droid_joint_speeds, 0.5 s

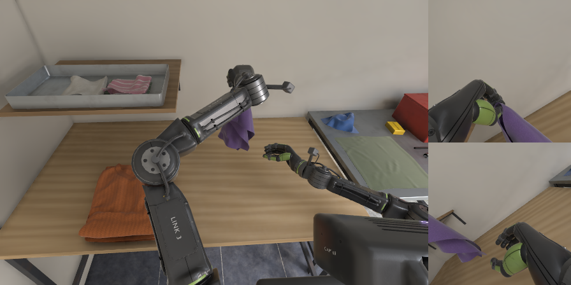R joints 68 40 -76 98 10 -27 148, 628 -32 145, 35 91 -22, 93 -36 -1, 30, tips 15 25 124, 21 69 125, 4 70 125, -13 71 122, -27 72 109. L joints 126 23 -99 77 58 -63 66, 662 90 415, 59 1 -81, -81 -2 -59, 0, tips 15 -49 120, 20 -57 125, 4 -55 124, -13 -52 122, -28 -54 110. Torso joints 305. Base. Camera -49 228 777, 76 -5 -65, -5 -100 1

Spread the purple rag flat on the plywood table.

[-0.12, -0.17, 0.14, -0.17, -0.09, 0.05, -0.05, 0.69, 0.000, -0.008, 0.000, 0.000, 0.000, 0.000, 0.000, -0.002, 0.000, 0.000, 0.000, 0.000, 0.000, 0.000, 0.000, 0.00, 0.00, 0.00, 0.01, 0.00, 0.00, 0.00, 1.00, 0.000, 0.000, 0.000, 0.000, 0.000, 0.000, 0.000, 0.000, 0.000, 0.000, 0.000, 0.000, 0.000, 0.000, 0.000, 0.001, 0.000, 0.000, 0.000]
